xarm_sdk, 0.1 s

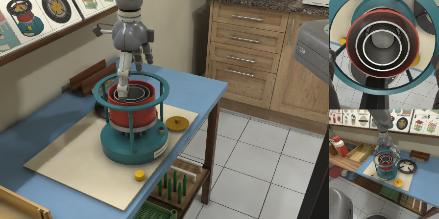R 504 -315 252, 3 -1 -100, -40 -92 0, 152, tips 0 -91 176, 30 116 164, 0 90 178, -30 117 163. Base. Camera 607 543 716, -19 -81 -56, -97 23 0
arm.set_servo_cartesian([504.1, -314.6, 252.4, -179.9, -1.9, -23.7])
arm.set_gripper_position(850)
arm.move_thumb(0.0, -91.1, 176.1)
arm.move_index(30.3, 115.6, 163.8)
arm.move_middle(0.0, 89.5, 177.9)
arm.move_ring(-30.3, 117.0, 163.4)
base.move(0.0, 0.0, 0.0)

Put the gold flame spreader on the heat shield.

arm.move_thumb(0.0, -92.6, 176.2)
arm.move_index(30.3, 124.5, 157.1)
arm.move_middle(0.0, 90.4, 178.1)
arm.move_ring(-30.3, 124.5, 157.3)
